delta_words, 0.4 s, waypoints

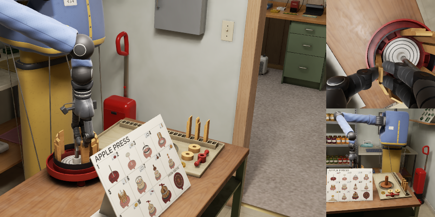R -256 775 1565, 1 100 3, -52 -2 85, 3, tips 0 -13 176, 15 12 178, -15 12 178. Camera 948, 2 37 93, 100 -5 0

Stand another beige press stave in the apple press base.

R down 10 tipaway 0 close 2t500510496i500491496m500490496
